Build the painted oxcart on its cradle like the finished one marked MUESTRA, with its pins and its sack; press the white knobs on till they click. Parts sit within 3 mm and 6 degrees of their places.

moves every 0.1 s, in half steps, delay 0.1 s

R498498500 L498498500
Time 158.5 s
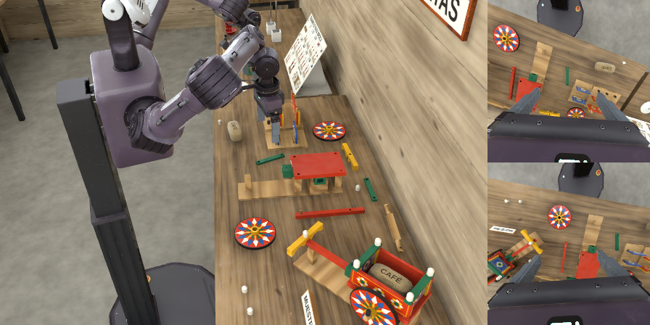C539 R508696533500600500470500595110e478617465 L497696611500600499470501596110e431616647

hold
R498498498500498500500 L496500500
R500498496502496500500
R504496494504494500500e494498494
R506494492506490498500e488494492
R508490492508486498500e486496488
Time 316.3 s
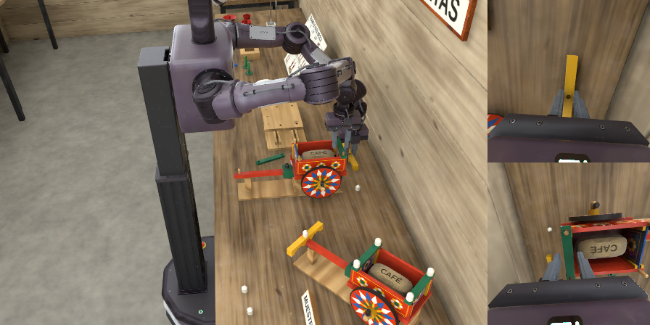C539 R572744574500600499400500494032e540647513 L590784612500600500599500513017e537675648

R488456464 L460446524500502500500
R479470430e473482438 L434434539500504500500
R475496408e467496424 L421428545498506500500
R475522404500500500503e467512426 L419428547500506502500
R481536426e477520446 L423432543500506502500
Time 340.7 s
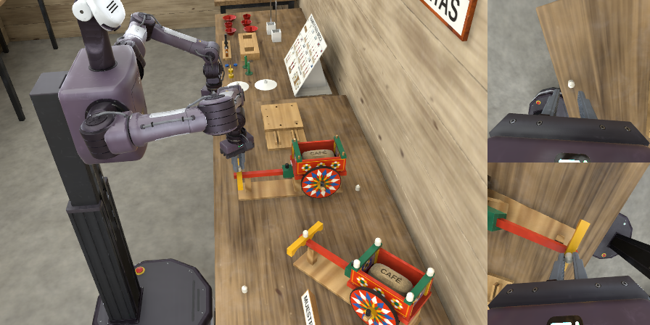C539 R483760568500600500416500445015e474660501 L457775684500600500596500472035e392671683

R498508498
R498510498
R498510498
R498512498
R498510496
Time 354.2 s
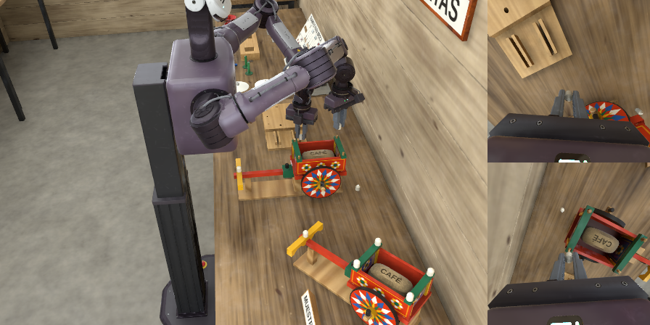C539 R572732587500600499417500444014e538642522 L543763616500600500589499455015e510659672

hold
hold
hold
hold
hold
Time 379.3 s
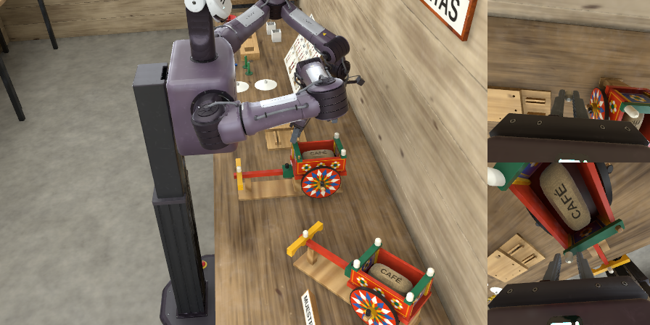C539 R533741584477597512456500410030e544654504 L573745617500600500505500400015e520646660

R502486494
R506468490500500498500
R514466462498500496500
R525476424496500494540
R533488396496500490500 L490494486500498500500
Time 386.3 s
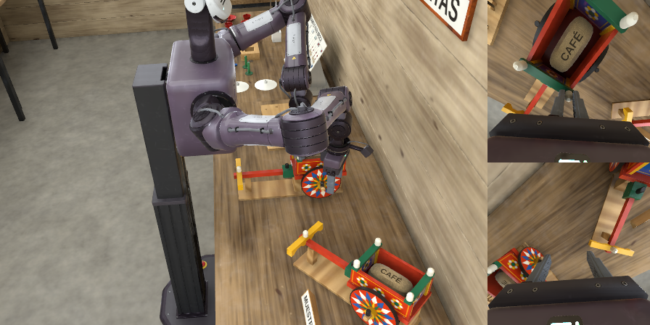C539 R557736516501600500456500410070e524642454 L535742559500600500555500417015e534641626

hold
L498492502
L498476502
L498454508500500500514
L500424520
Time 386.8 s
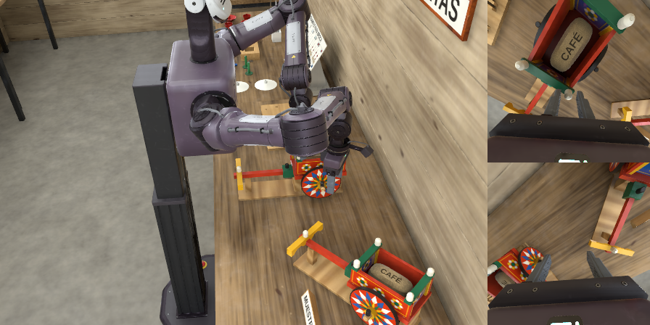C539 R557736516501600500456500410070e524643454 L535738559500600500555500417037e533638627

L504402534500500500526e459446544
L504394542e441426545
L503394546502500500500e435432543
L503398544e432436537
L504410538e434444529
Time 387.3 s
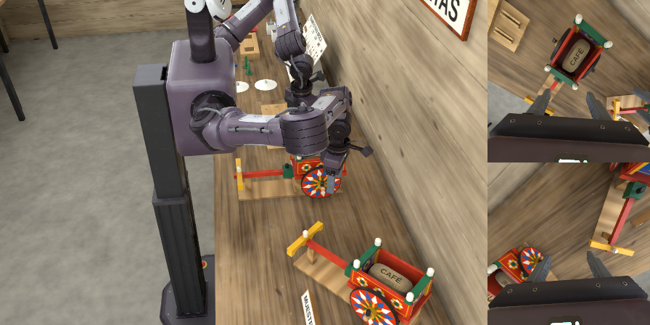C539 R557736516501600500456500410070e524643454 L536714567500600500555500417070e521624638

L504432528e444456515
L502458518e460470506
L500478510e480484500
L500490504
hold
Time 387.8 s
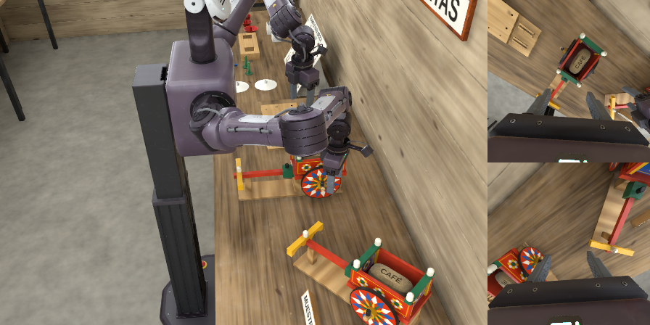C539 R557736516501600500456500410070e524643454 L537698574500600500555500416070e507613642

hold
hold
hold
hold
hold
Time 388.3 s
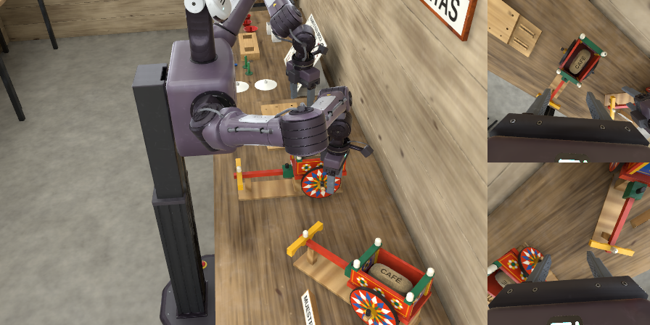C539 R557736516501600500456500410070e524643454 L537698574500600500555500416070e507613642

hold
hold
hold
hold
hold
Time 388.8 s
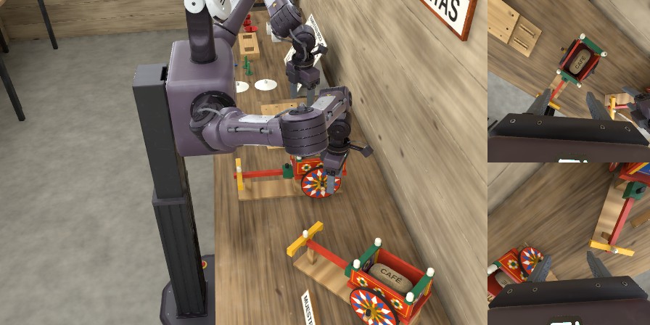C539 R557736516501600500456500410070e524643454 L537698574500600500555500416070e507613642

done
